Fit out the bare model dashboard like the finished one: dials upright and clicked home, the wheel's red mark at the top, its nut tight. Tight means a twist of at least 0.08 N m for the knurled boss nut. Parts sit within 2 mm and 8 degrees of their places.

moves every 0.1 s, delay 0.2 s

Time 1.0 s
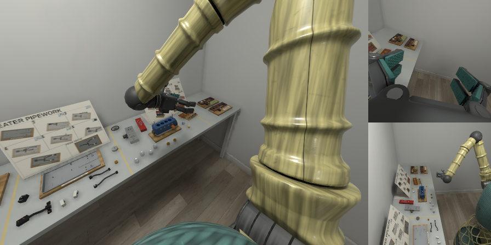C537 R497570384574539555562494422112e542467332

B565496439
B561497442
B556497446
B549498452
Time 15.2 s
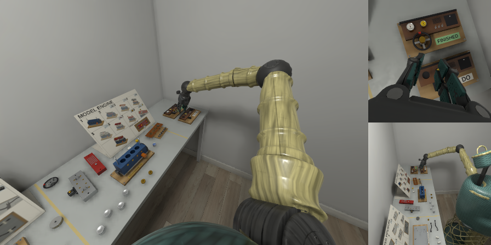C537 R487630471482591538591500542053e581531376

R461495464504514501500e466475499
R461495465504514501500e463476499
R461495466504514501500e460478498
R461495465504514501500e457481498
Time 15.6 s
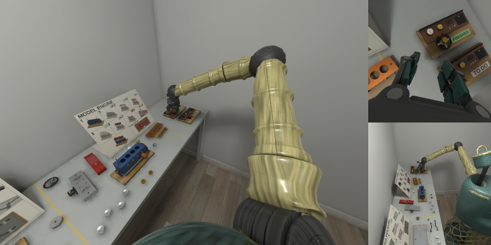C537 R470628456490588547598500522054e567520376

R461495464504514501500e454482497
R461495465505513500500e450483496
R460495465505513500500e447486494
R461495465504514500500e446488492
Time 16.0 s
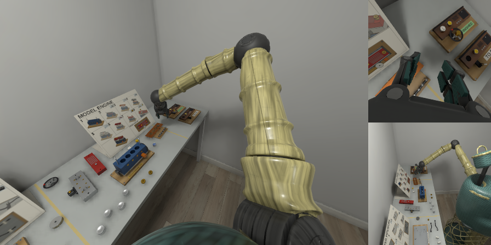C537 R453626440499584554600501501054e546512375

R462494465504514499500e445490491
R461494465504513499500e445492489
R461496464504513499500e444495487
R463497464504513499500e445498486
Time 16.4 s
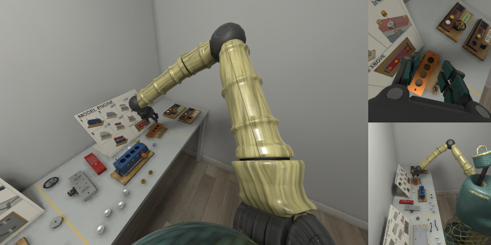C537 R435623425511580558598500480054e522507371

R467501463503512499500e448500485
R469506461503511499500e451503485
R474513459503509498500e455507487
R478517459502507499500e460508488
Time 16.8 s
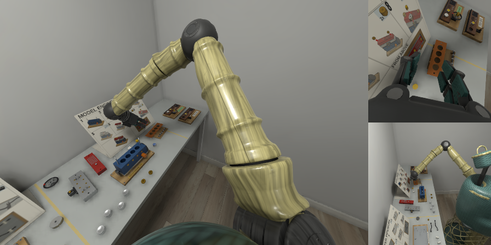C537 R420623409524577559592501462054e499507364

R483520463501505499500e466509489
R487520468501504499500e471511491
R491520477e478511495
R494518486500502500500e484510498
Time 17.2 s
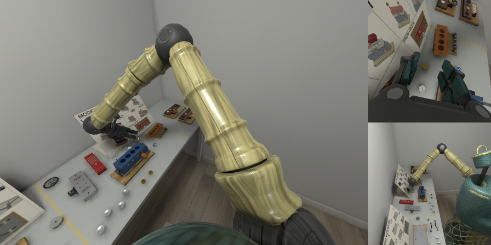C537 R410631392531575559588500453054e483511360

R497515493e490509500
R499514497e494509502
R500510500
R500505501
